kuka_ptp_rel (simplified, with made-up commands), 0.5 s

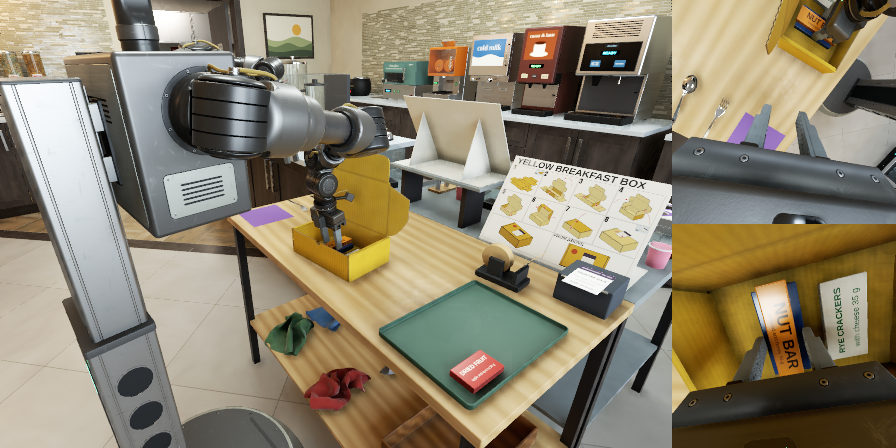R joints 79 -9 -114 73 -65 -13 -7, 512 34 819, 17 0 -99, -1 -100 0, 49. L joints 107 42 -110 100 -67 18 -105, 540 263 1043, 1 -24 -97, -97 -25 5, 34. Torso joints 793. Base. Camera -181 -748 1349, 61 68 -41, 73 -68 -2

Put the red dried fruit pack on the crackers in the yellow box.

R: PTP_REL {A1 10.13, A2 7.41, A3 1.98, A4 17.55, A5 -3.59, A6 2.90, A7 8.89}
R: GRIP(54.3)
L: PTP_REL {A1 0.24, A2 -0.17, A3 0.04, A4 -0.21, A5 -0.21, A6 0.31, A7 -0.01}
SET_torso({t1 -2.7})
